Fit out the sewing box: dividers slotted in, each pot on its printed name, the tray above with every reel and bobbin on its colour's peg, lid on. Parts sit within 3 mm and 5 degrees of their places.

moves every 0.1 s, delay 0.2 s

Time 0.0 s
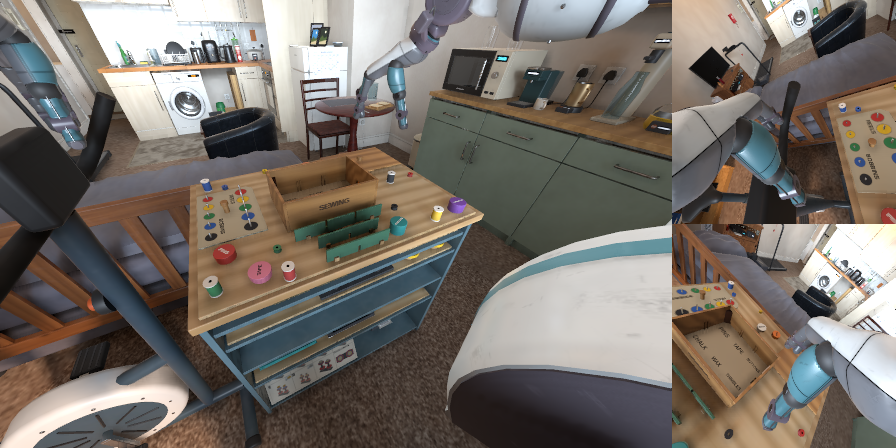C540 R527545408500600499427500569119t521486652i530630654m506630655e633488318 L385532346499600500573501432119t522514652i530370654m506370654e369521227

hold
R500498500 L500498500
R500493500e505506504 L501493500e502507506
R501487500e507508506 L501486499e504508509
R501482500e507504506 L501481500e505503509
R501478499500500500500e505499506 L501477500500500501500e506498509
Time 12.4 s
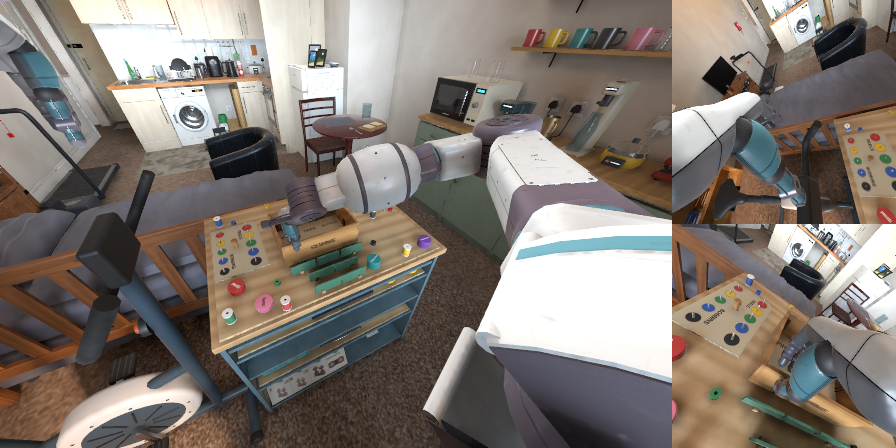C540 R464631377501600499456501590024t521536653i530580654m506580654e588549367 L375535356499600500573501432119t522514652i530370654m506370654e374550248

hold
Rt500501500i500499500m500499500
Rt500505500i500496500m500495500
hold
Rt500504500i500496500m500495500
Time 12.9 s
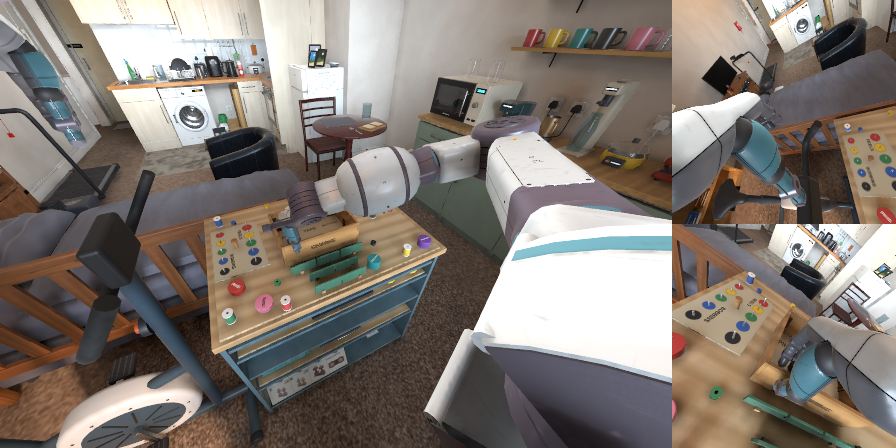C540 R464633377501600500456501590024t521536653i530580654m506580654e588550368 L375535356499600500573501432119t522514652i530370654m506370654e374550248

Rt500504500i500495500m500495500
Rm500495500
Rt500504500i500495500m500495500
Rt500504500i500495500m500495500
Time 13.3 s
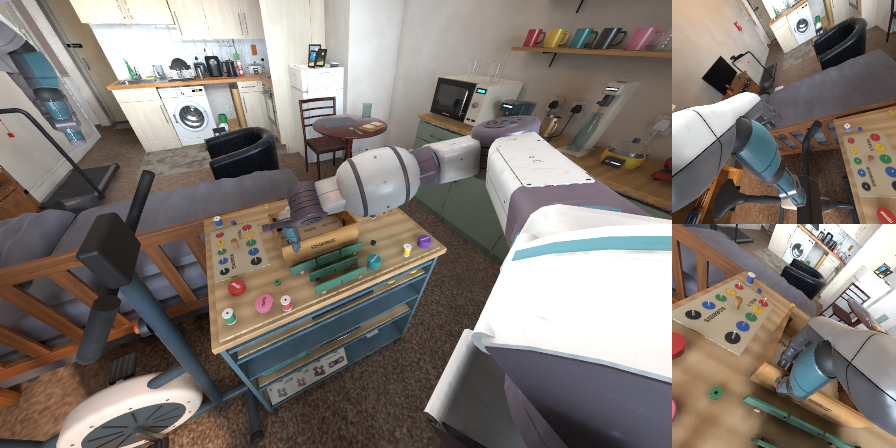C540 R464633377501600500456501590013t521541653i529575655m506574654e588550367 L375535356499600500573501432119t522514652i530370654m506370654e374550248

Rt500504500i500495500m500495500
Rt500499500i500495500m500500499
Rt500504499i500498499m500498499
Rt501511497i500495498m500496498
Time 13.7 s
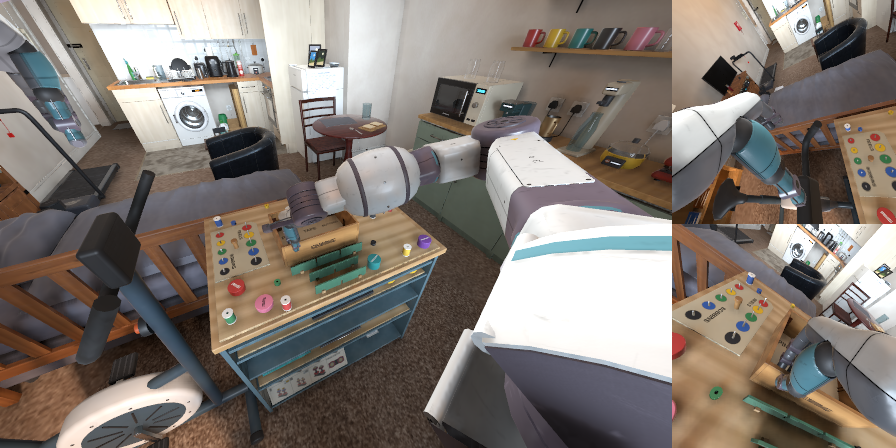C540 R464633377501600500456501590005t521544654i529570655m506569655e588550367 L375535356499600500573501432119t522514652i530370654m506370654e374550248

Rt502518495i500491496m500494498
Rt502518494i500489496m500493497
Rt502518494i500488496m501492497
hold
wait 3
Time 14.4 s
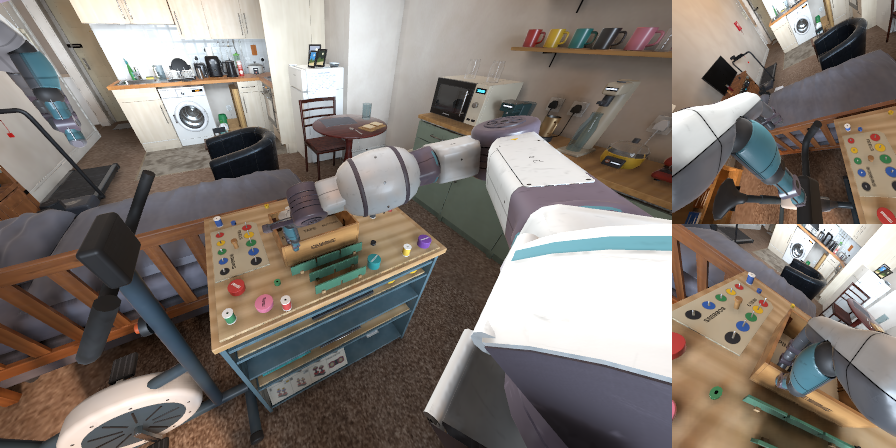C540 R464633377501600500456501590003t522545653i531568655m506569655e588550367 L375535356499600500573501432119t522514652i530370654m506370654e374550248

hold
R499501502500501500500
R498501504500503500500
R496500508500505500500e492498503
R495501512500506500500e490497504
R495501514500506500500
R496500514500506500500
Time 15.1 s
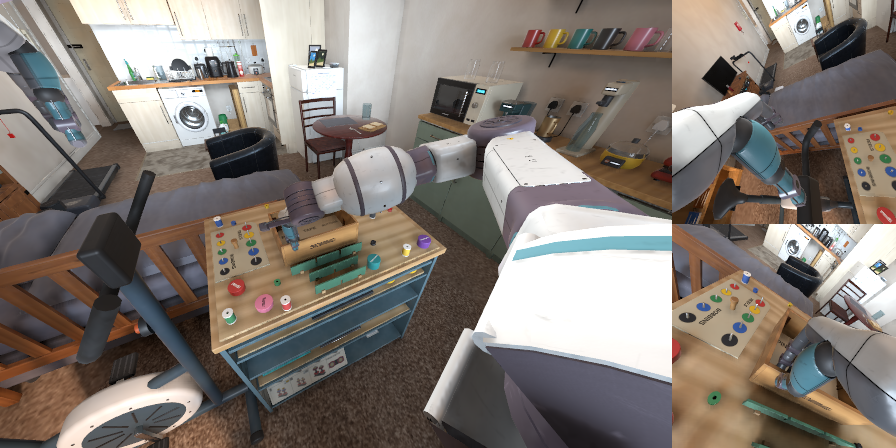C540 R463633379501600500461501592003t522544654i531567655m506568655e586550368 L375535356499600500573501432119t522514652i530370654m506370654e374550248

R496500515500507500500
R497501513500506500500
R498501510501505500500i499492496m500494497
R499501508
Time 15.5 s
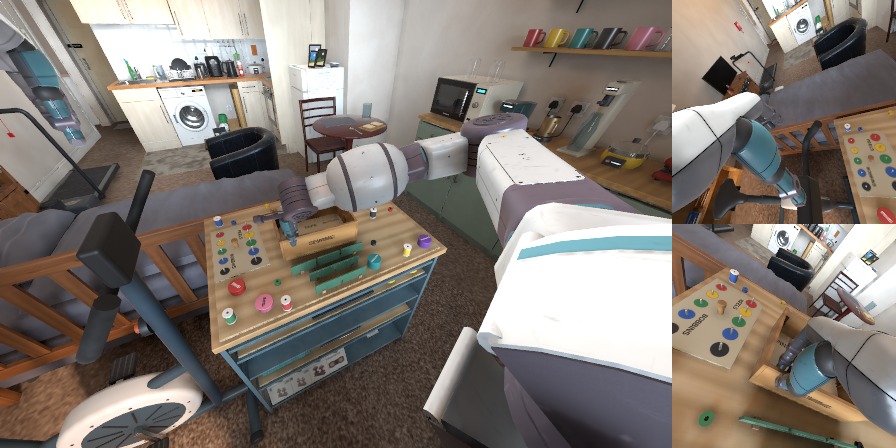C540 R461633384501600499469501595003t522544654i530566654m506568655e582549370 L375534356499600500573501432119t522514652i530370654m506370654e374550248

R500501506500502500500
hold
hold
R500500501500500500500
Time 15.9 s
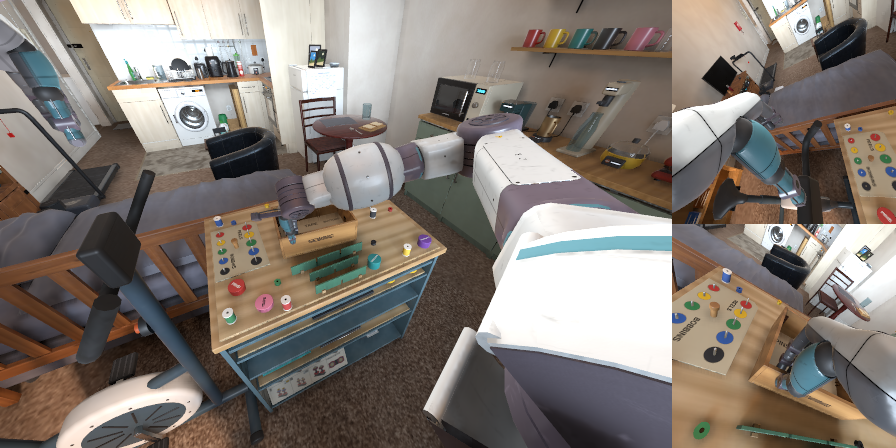C540 R460633386501600499472501596003t522544654i530566654m506568655e580550370 L375535356499600500573501432119t522514652i530370654m506370654e375550248

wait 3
R500500500500500500500
hold
Rt503520493i499492497
hold
Rt503519494
R500500501t501509498i500496499m500497499
R500500503501501500500t500499500i501500500m500499500
Rm500501500
Ri500501500
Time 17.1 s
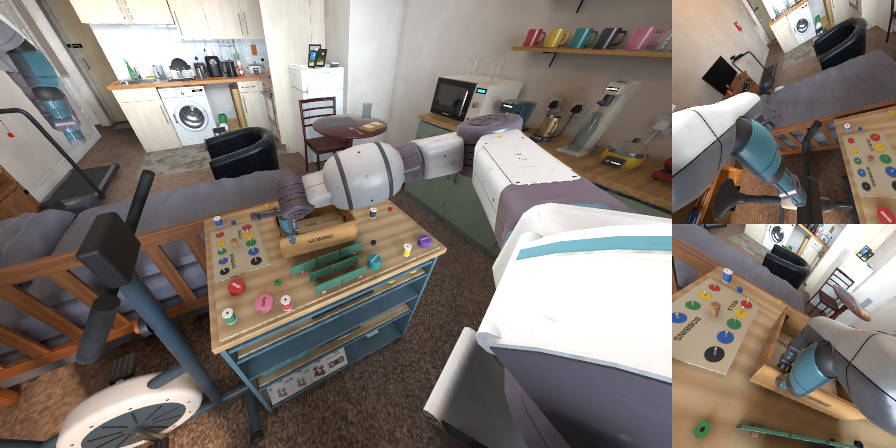C540 R460633386501600499472501596004t521544654i529567654m506569655e580550370 L375535356499600500573501432119t522514652i530370654m506370654e375550248

Rt500501500i500502500m500502500
Rt500500499i500503500m500502500
Rt500497499i500506500m500506500
Rt500494499i500510501m500509500
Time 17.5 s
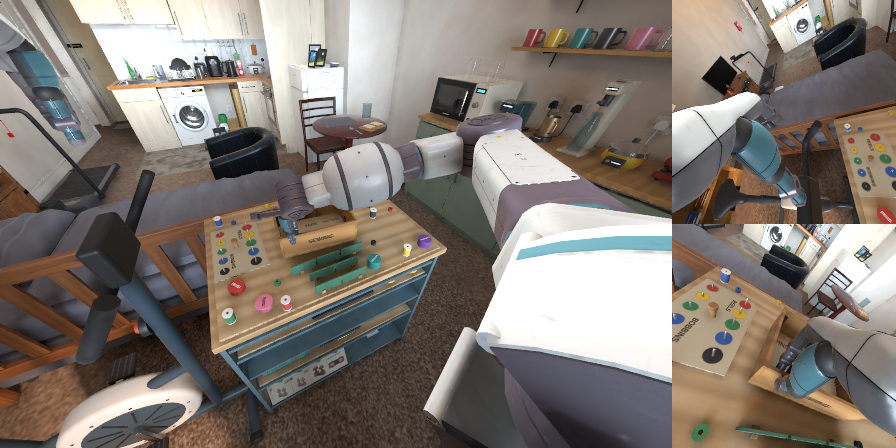C540 R460632386501600500473500596008t521540654i530568654m506570655e580550370 L375535356499600500573501432119t522514652i530370654m506370654e374550248

Rt500493499i500509501m500509500
Rt500496500i500506501
Rt501500500i500503500
Rt500502501
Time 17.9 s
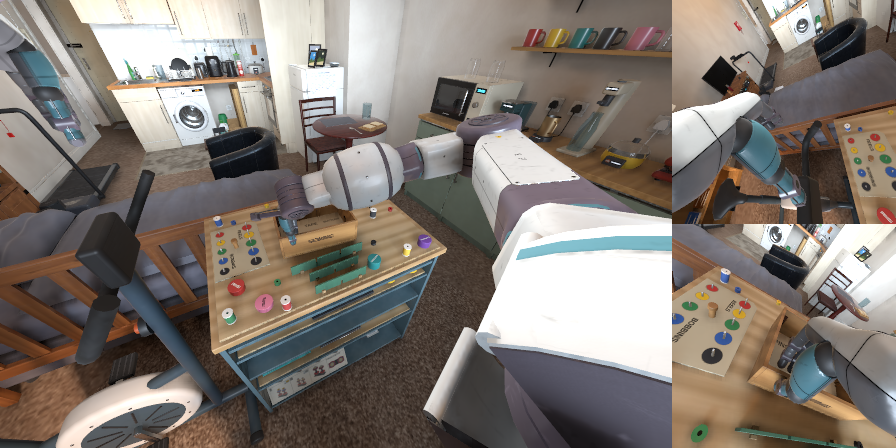C540 R460633386501600500473500596024t521534653i530578655m506579655e580550370 L375535356499600500573501432119t522514652i530370654m506370654e375550248

Rt500502500
hold
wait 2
R501492500
R503483499
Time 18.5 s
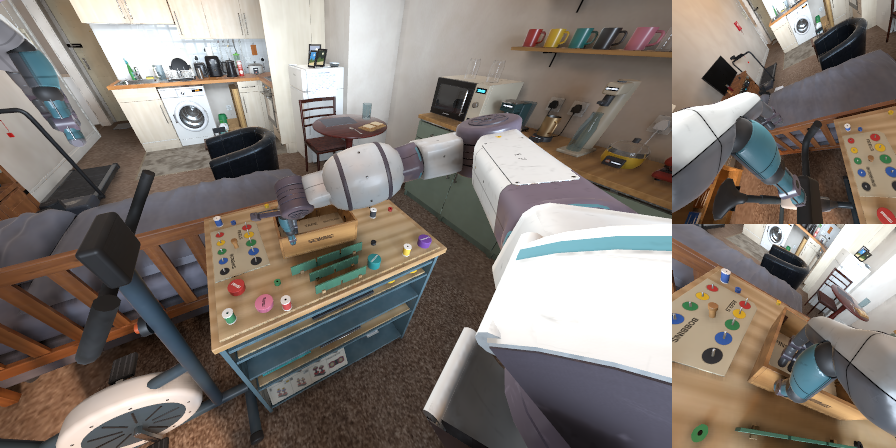C540 R460633386501600500473500596024t521536653i530580655m506581655e580550370 L375535356499600500573501432119t522514652i530370654m506370654e375550248

R514477496501499501500
R527478492502497501500
R540485489503496501500
R547494487504495501500
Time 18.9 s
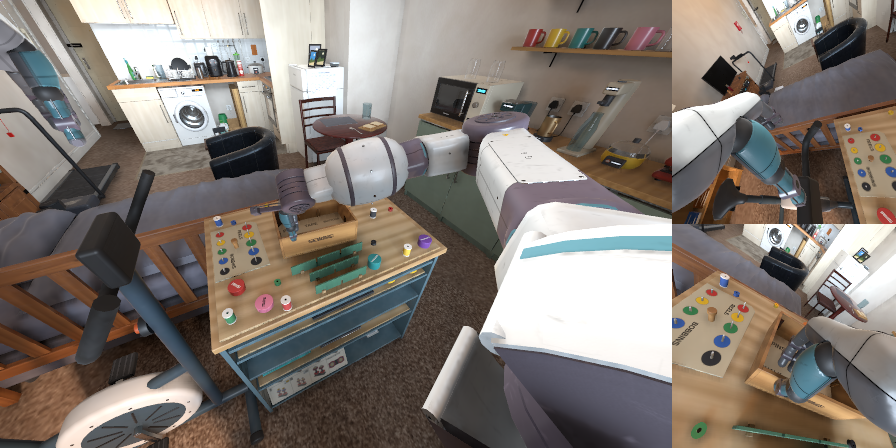C540 R463627385501600501472500596024t521536653i530580655m506581655e584548369 L375535356499600500573501432119t522514652i530370654m506370654e375549248

R549505487504494501500
R545514487504493502500
R533525490504494502500
R520532494504494502500
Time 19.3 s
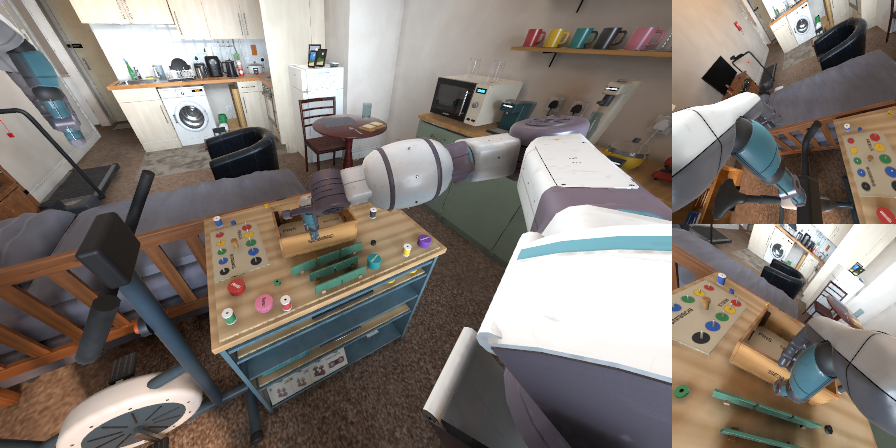C540 R481623381498600506465493593024t521536653i530580655m506581655e605548359 L375535356499600500573501432119t522514652i530370654m506370654e374550248

R509527498503496501500
R503517499
R500508500
R500504500500499501500
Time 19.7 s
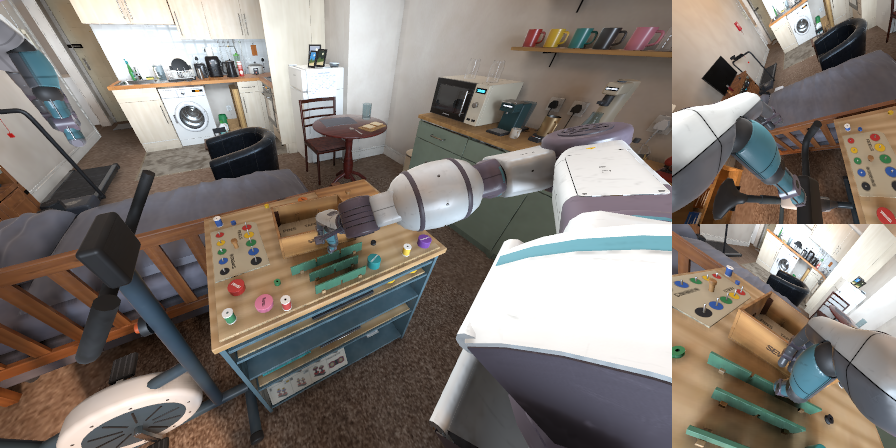C540 R491634378495599512458487590024t521536653i530580655m506581655e616549352 L375535356499600500573501432119t522514652i530370654m506370654e374550248

R501501500
R501500500500500500500
hold
hold
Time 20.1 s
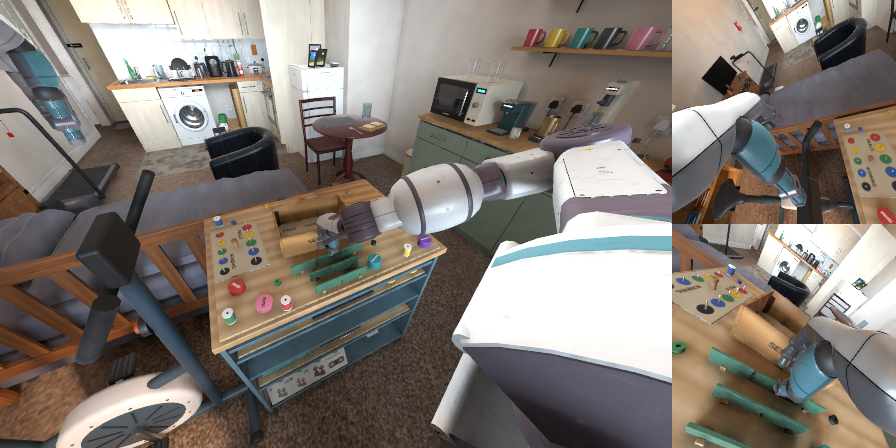C540 R491637378494599512457486589024t521536653i530580655m506581655e617549351 L375535356499600500573501432119t522514652i530370654m506370654e375550248

hold
hold
hold
R500507500t500501500i500499500m500499499
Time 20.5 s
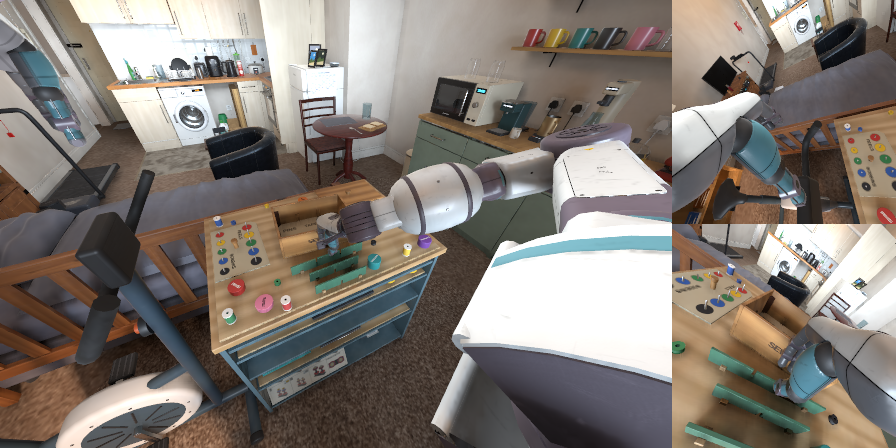C540 R491637378494599512457487589024t521536653i530580655m506581655e617549351 L375535356499600500573501432119t522514652i530370654m506370654e375550248

R500515500499500500500t500504499i500497499m500497499
R500520500498500499500t500501500i500499500m500498500
R500519500t500501500i500499500
R499516499t500504499i500497499m500499499
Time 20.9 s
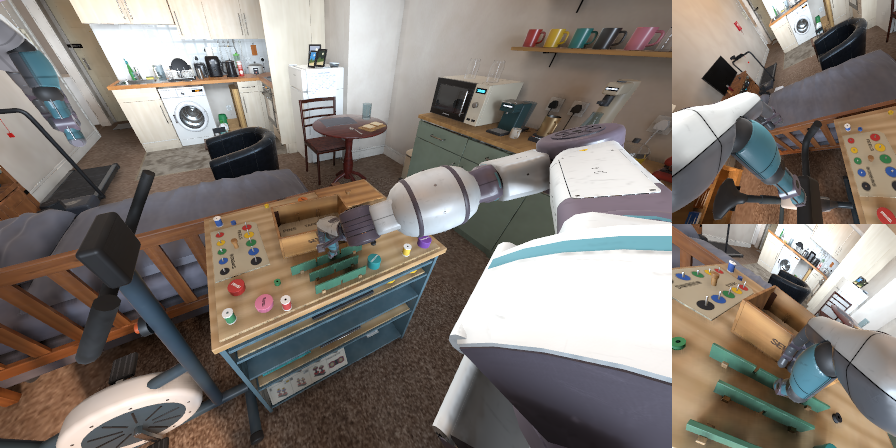C540 R491641378495599511457488589021t521538653i530578654m506579654e616550352 L375535356499600500573501432119t522514652i530370654m506370654e374550248

R500513499t500501500i500498500m500497500
Rt500503500i500496500m500495500
R500502500t500502501i500498501
R500500500i500496500m500495500
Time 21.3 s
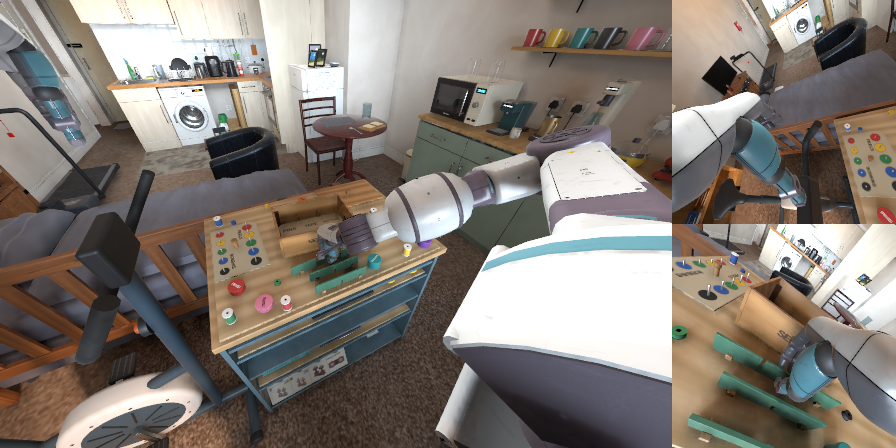C540 R491647378495599511457488589017t522540652i530576654m506577654e613552354 L375535356499600500573501432119t522514652i530370654m506370654e375550248

Rt500503500i500496500m500495500
Rt500505500i500495500m500495500
Ri500495500m500495500
Rt500504500i500495500m500495500
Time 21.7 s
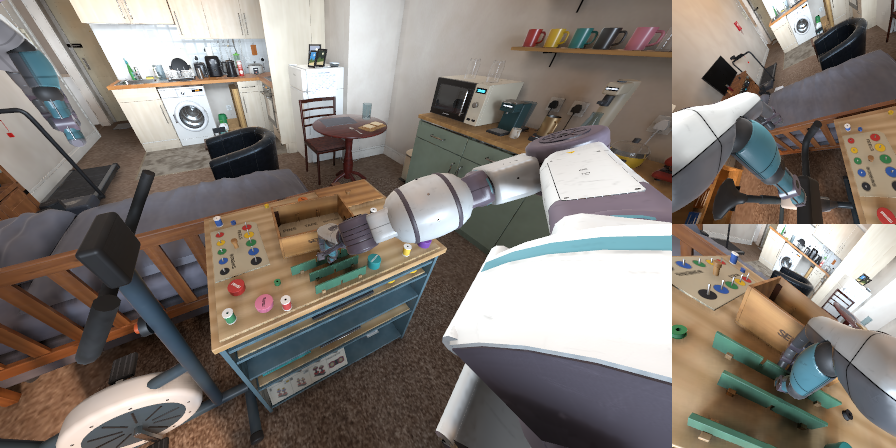C540 R491647378495599511457488589009t522542653i530572655m506571655e613552354 L375535356499600500573501432119t522514652i530370654m506370654e375550248

Rt499500500i500495500m500499500
Rt500503499i500499499m500499499
Rt501508497i500497498m500498498
Rt501513496i500495497m500497498
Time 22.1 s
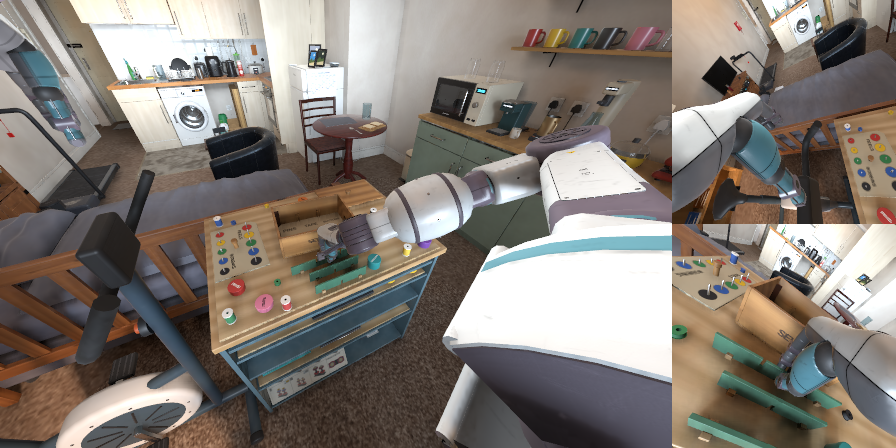C540 R491647378495599511457488589003t521544654i530567655m506568655e613552354 L375535356499600500573501432119t522514652i530370654m506370654e375550248

hold
Rt501510497m500496498
Ri499494498
hold
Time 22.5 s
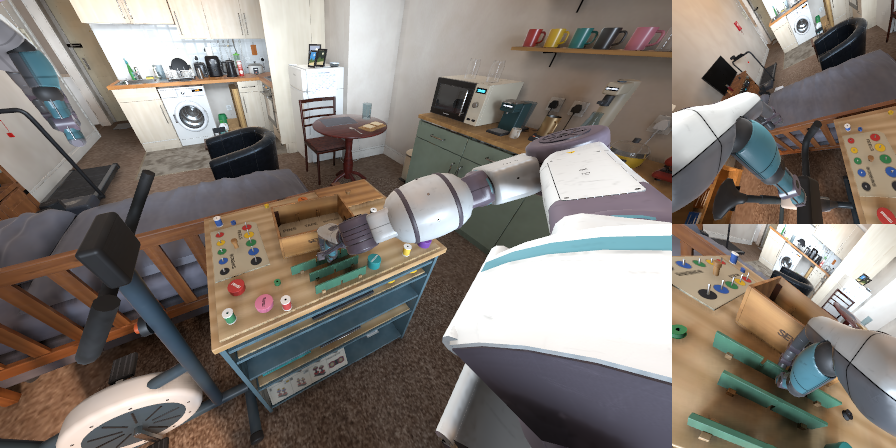C540 R491647378495599511457488589001t522547653i530567654m506568654e613552354 L375535356499600500573501432119t522514652i530370654m506370654e374550248

R500498500
R500490500
R500479500
R499464501
R498453504
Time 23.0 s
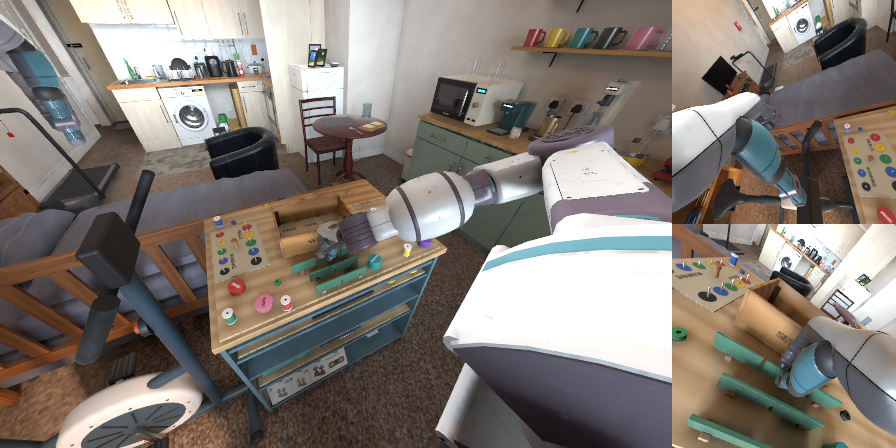C540 R491644377495599510457488590001t522547653i530567654m506568654e614551353 L375535356499600500573501432119t522514652i530370654m506370654e375550248

R495450513499499500500
R491454524498498499500
R486463535497497498500
R482473543496496498500e485495513
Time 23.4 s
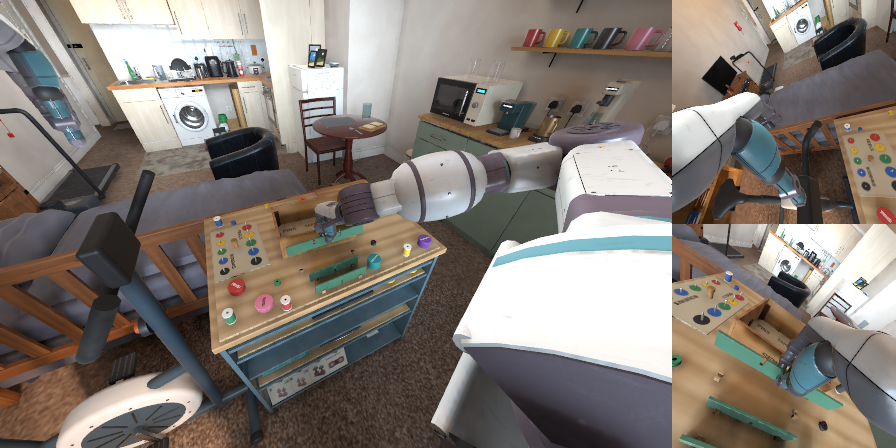C540 R490625382495599510456489589000t522547653i530568654m506568654e618548351 L375534356499600500573501432119t522514652i530370654m506370654e374550248

R480484548496495498500e479495515
R479491552496495498500e474493518
R481502548497496498500e473497517
R484508541498497499500e474500515
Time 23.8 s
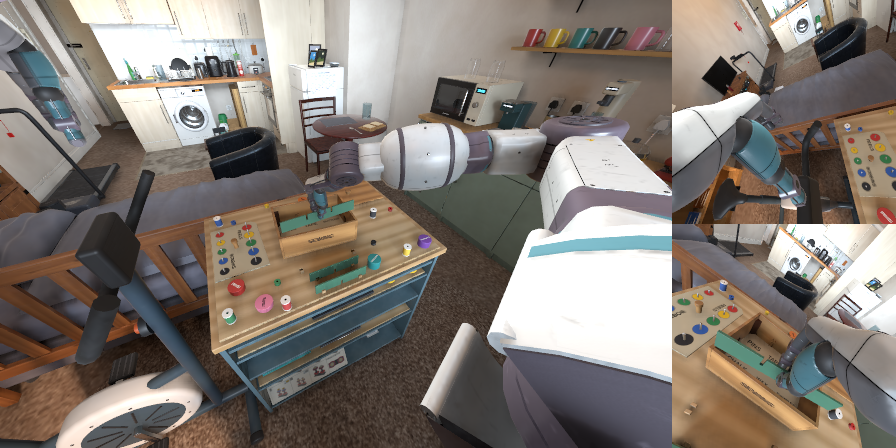C540 R482615400498600504450496587000t522547653i530568654m506568654e612546355 L375535356499600500573501432119t522514652i530370654m506370654e374550248

R489509528499498499500
R494505517500499500500
R498503508
R499501503
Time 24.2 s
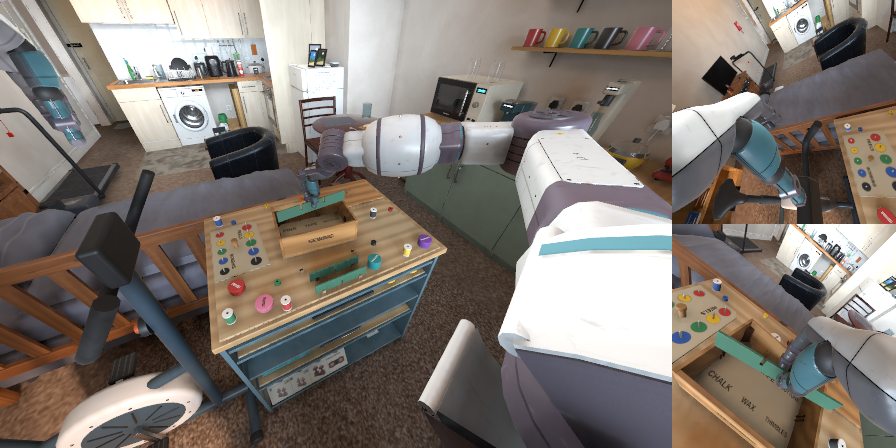C540 R476618415501600500447501585000t522547653i530568654m506568654e602545361 L375535356499600500573501432119t522514652i530370654m506370654e375550248

R500501501500500500500
hold
hold
hold
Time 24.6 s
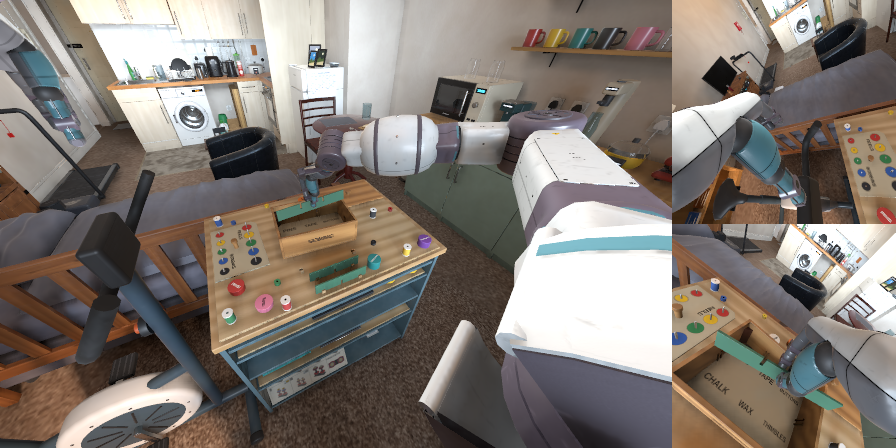C540 R476618417501600500446501584000t522547653i530568654m506568654e600545362 L375534356499600500573501432119t522514652i530370654m506370654e374550248

hold
R500506499503499502500
R499513497506498504500
R500521497505498504500
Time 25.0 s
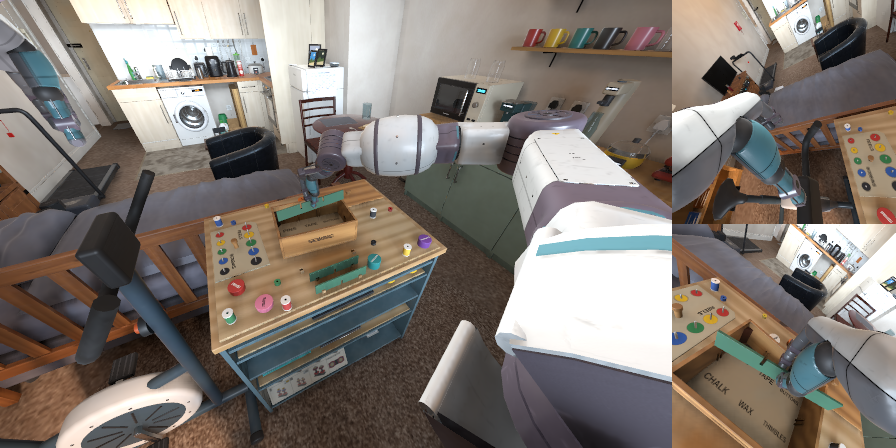C540 R475618417500600500446500584000t522547653i530568654m506568654e600545362 L375535356499600500573501432119t522514652i530370654m506370654e375550248

R500525499503499503500
R500528500501501501500
R499525500500504500500
R499517500500507500500
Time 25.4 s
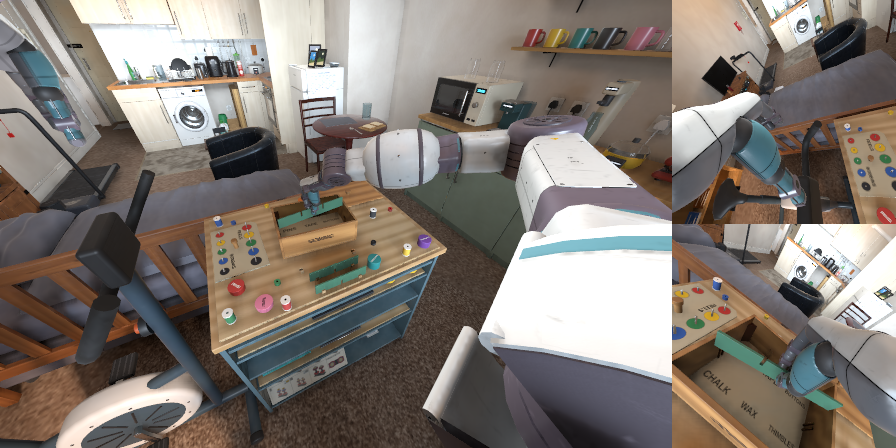C540 R475628416496600506445492583000t522547653i530568654m506568654e602548361 L375535356499600500573501432119t522514652i530370654m506370654e374550248

R500509500501508500500
R500503500501510500500
R500501499500510500500
R500501499500507500500
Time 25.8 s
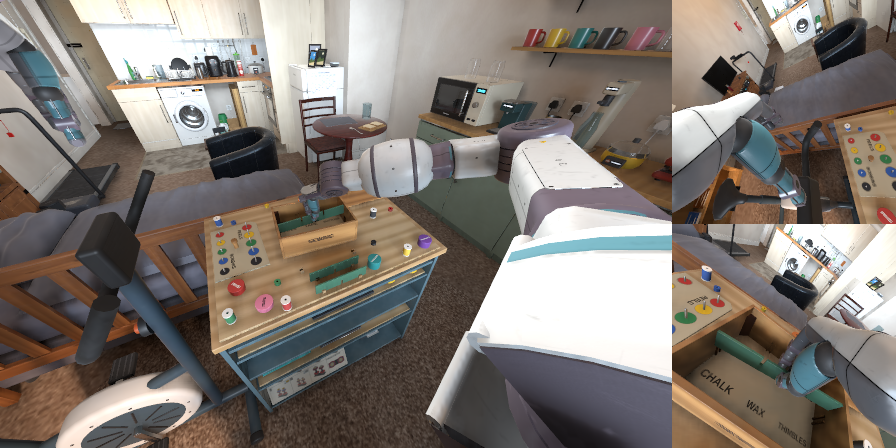C540 R475634416496600507454492588000t522547653i530568654m506568654e599550362 L375535356499600500573501432119t522514652i530370654m506370654e375550248

R500501500500504500500
hold
R500500500500501500500
Rt500510497e498496501
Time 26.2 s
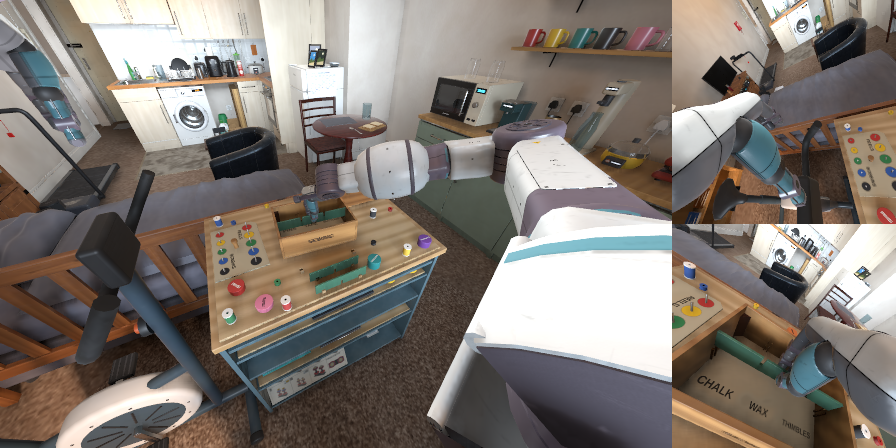C540 R475635416497600507462492592000t522547653i530568654m506568654e597550363 L375535356499600500573501432119t522514652i530370654m506370654e375550248

hold
hold
R500500500
hold
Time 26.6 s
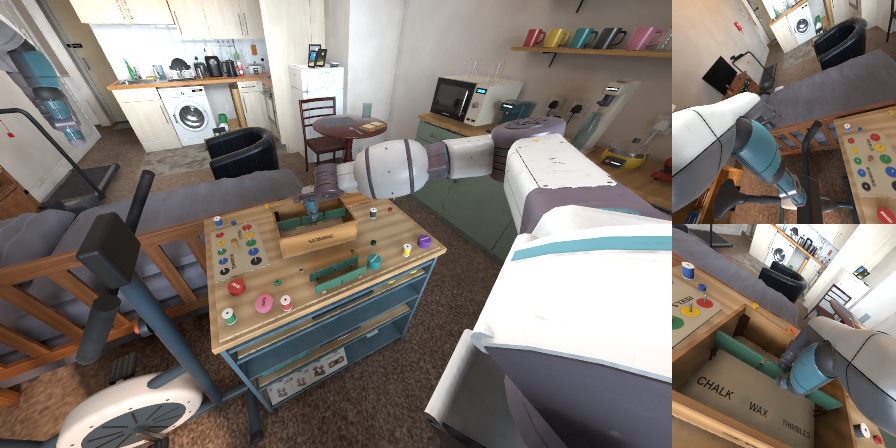C540 R475635416497600507463492592000t521547653i530568654m506568654e597549364 L375535356499600500573501432119t522514652i530370654m506370654e374550248

hold
R501501499
R501502498499500499500
R500503499
R499503501
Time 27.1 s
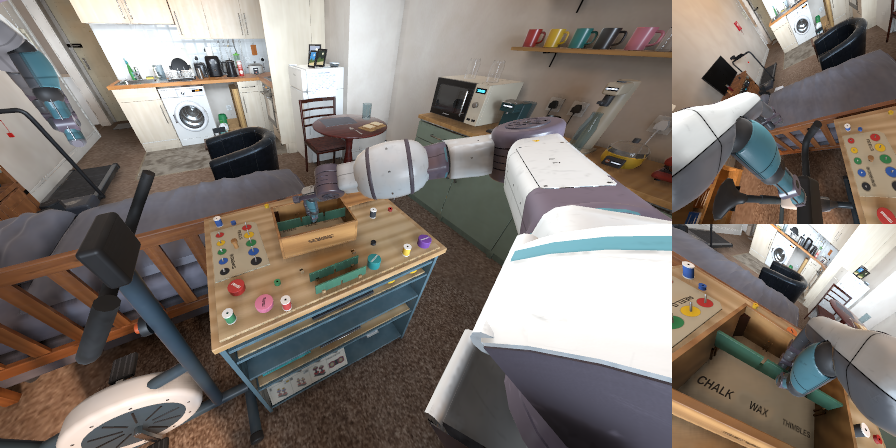C540 R475635416497600507463492592000t521547653i530568654m506568654e597550364 L375535356499600500573501432119t522514652i530370654m506370654e374550248

R500504502
R500503501
R500503500
R500503500
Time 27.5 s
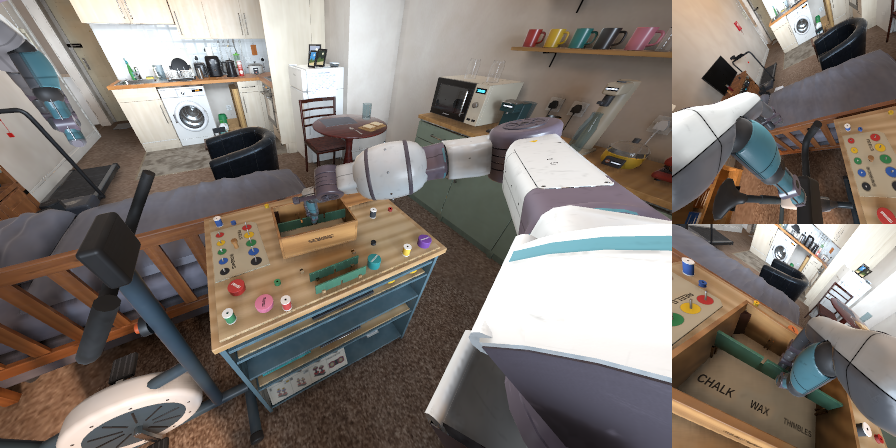C540 R475637416498600506463493593000t521547653i530568654m506568654e596550364 L375535356499600500573501432119t522514652i530370654m506370654e375550248

hold
hold
hold
hold
hold
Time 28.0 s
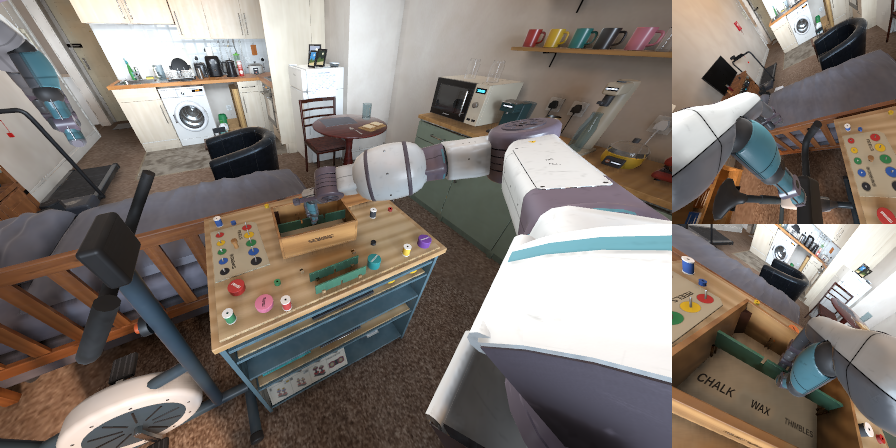C540 R475637416498600506463493593000t521547653i530568654m506568654e596550364 L375535356499600500573501432119t522514652i530370654m506370654e374550248

R500500500500500501500t501517494i500489496m501494498
R500501500t502526489i500483492m501491496
R501503500t502527489
R501505500i499482492m500491496
R500506500i498483493
R500506500t502527489
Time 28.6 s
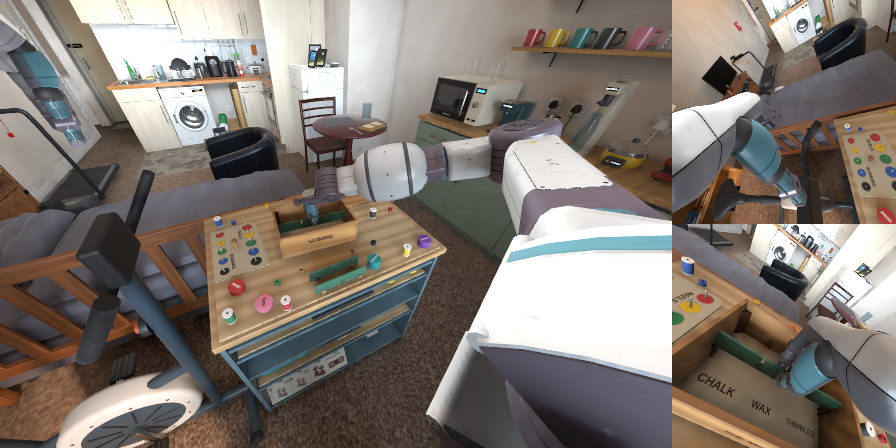C540 R475638416497600506463493593000t522547653i532567654m506567654e596550364 L375535356499600500573501432119t522514652i530370654m506370654e374550248

R500505500
R500505500
R500505500
R500506500
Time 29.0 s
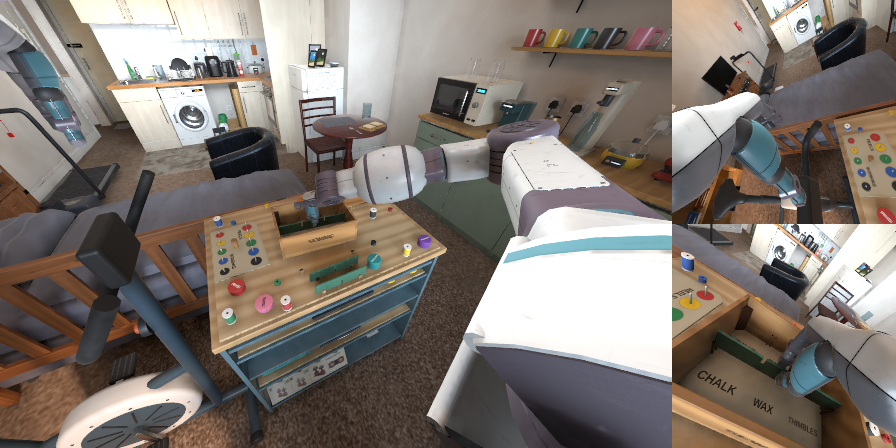C540 R475641416497600506463493593000t522547653i531567654m505567654e596551364 L375535356499600500573501432119t522514652i530370654m506370654e374550248

R499506500
R500506500
R500506500
R500505500
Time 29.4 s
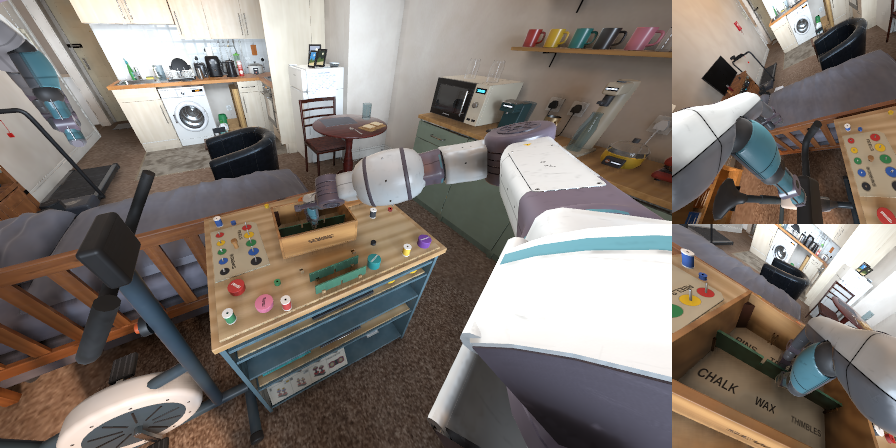C540 R475643416497600506463493593000t522547653i531567654m505567654e595552364 L375535356499600500573501432119t522514652i530370654m506370654e374550248

R500505500
R500505500
R500504500
R500502500
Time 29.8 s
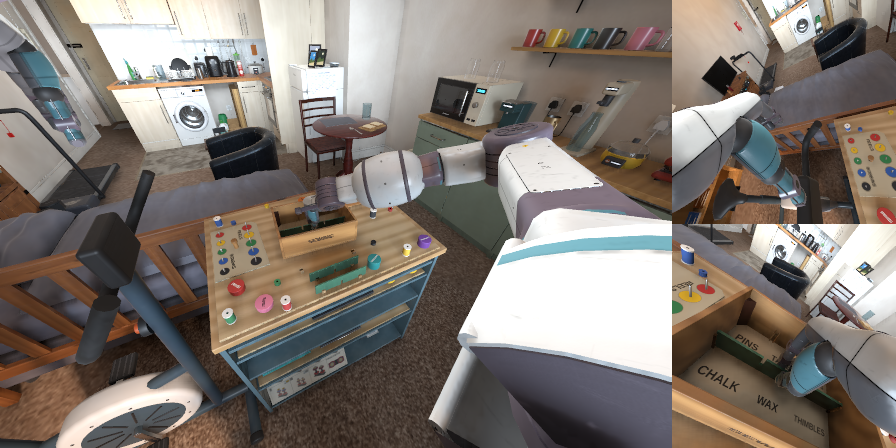C540 R475646416497600506463493593000t522547653i531567654m505567654e594553365 L375535356499600500573501432119t522514652i530370654m506370654e374550248

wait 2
Rt501514496i498491497m501495498
Rt501500500i500499500m500499500
Rt500499500i500501500m500501500
hold
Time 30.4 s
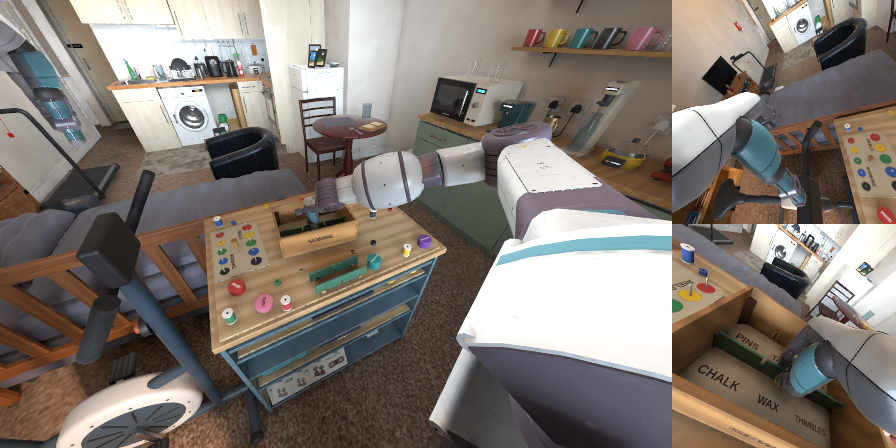C540 R475646416497600507463493593000t522547653i531567654m506567654e594553365 L375535356499600500573501432119t522514652i530370654m506370654e374550248

Rt500500499i500501499m500501499
Ri500501500m500501500
Rt500496500i501505500m500506500
Rt500495500i500507500m500507500
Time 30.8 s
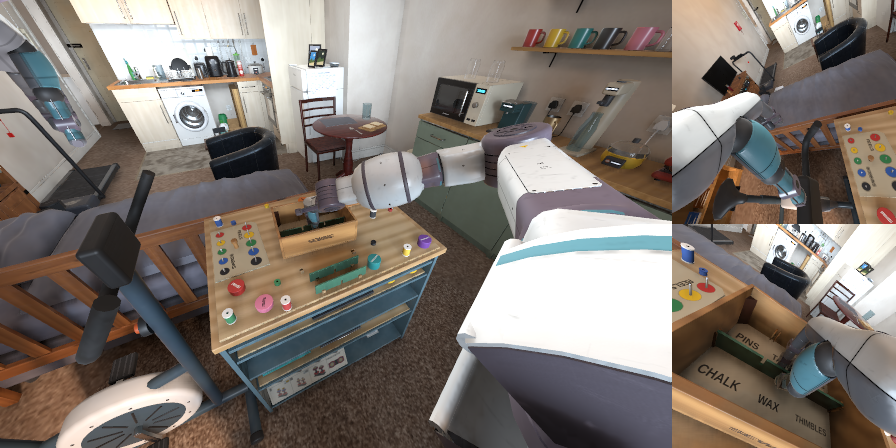C540 R475647416497600506463493593004t522545653i531569654m505568654e594553365 L375535356499600500573501432119t522514652i530370654m506370654e374550248

Ri499505500m500505500
Rt500499500
hold
hold
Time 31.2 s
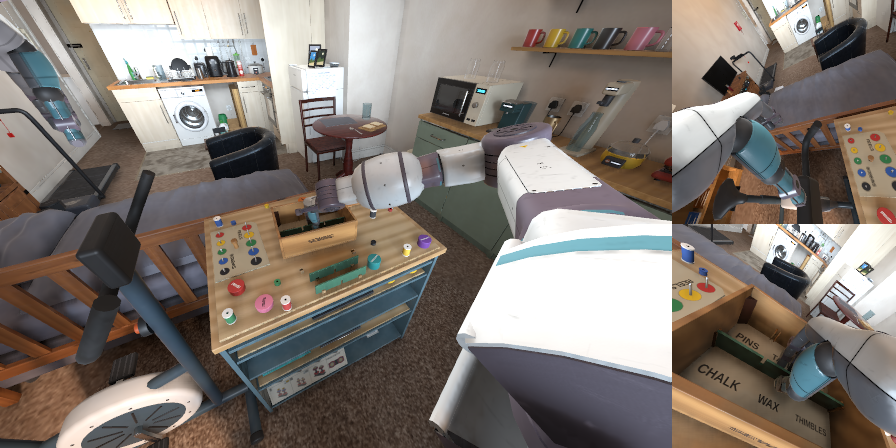C540 R475647416497600506463493593014t522540653i531575654m505575654e594553365 L375535356499600500573501432119t522514652i530370654m506370654e374550248

R500499500
hold
hold
hold
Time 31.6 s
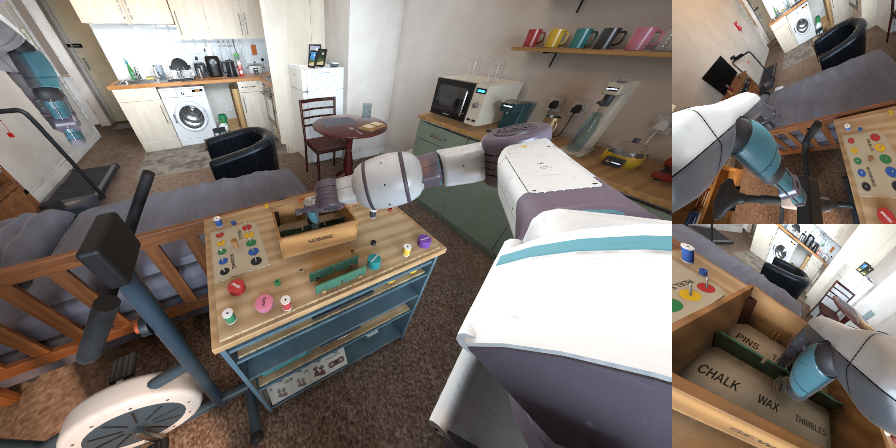C540 R475646416497600506463493593014t522541653i530575654m505575654e594553365 L375535356499600500573501432119t522514652i530370654m506370654e374550248

R500490500
R500478499
R501463497
R504454494e514487494
R512454483499499500500e522487489
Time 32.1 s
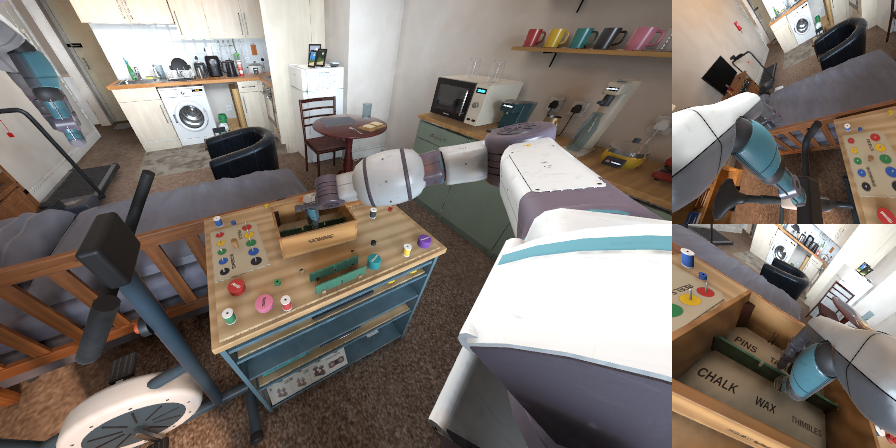C540 R475642416497600507463493593014t522541653i530575654m505575654e596552364 L375535356499600500573501432119t522514652i530370654m506370654e375550248

R519463471t500498500i500502500m500503500
R526476463498498499500
R529489458498498498500
R530500456497498498500
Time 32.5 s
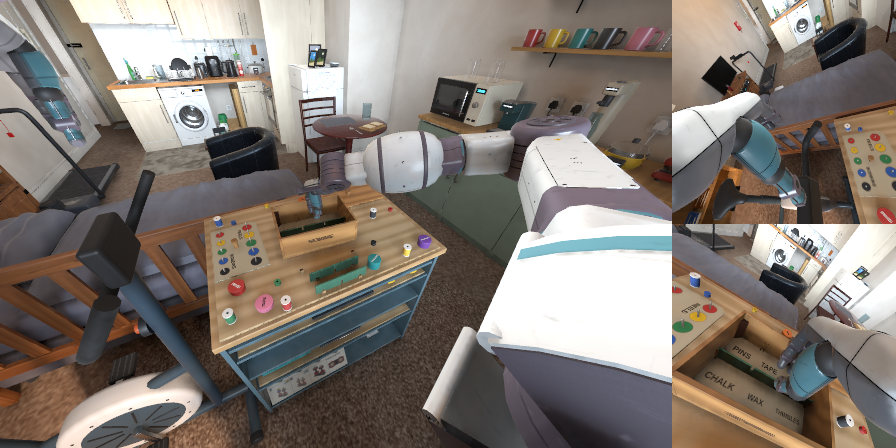C540 R480624409496600506462493592014t522541653i530575654m505575654e605547359 L375535356499600500573501432119t522514652i530370654m506370654e375550248

R529510456497498498500
R528519458497498498500
R527526460
R524528464498499499500
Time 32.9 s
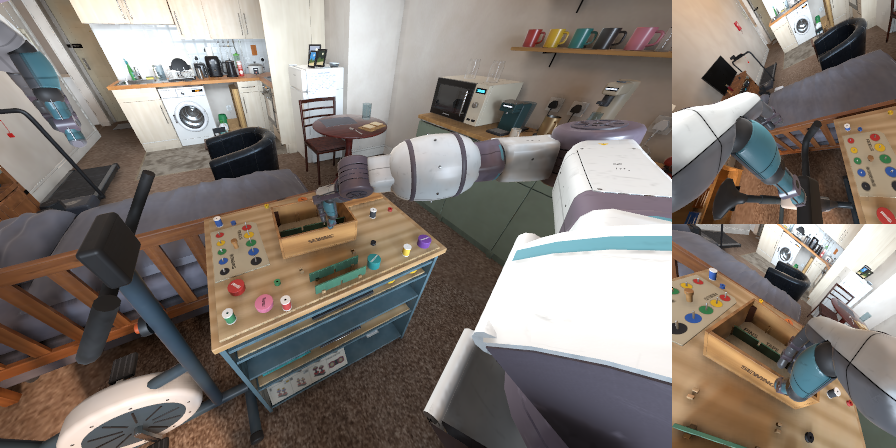C540 R492622390498600503459496591018t522539653i530577654m505578654e618547350 L375535356499600500573501432119t522514652i530370654m506370654e374550248

R521526469497498499500e515502485
R515519478e510502489
R509511487e505501494
R504504494e502499497
